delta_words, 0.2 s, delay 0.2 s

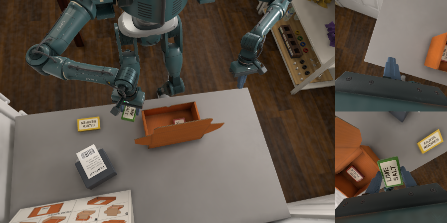R -76 874 360, 0 99 -10, -98 2 20, 51. L 392 891 502, 10 93 -36, -96 0 -27, 0. Base. Camera 1035, 8 92 38, 100 -8 0

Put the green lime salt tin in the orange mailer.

R right 103 down 33 near 17 ccw 19 tipright 1 close 6 L right 0 B500500500
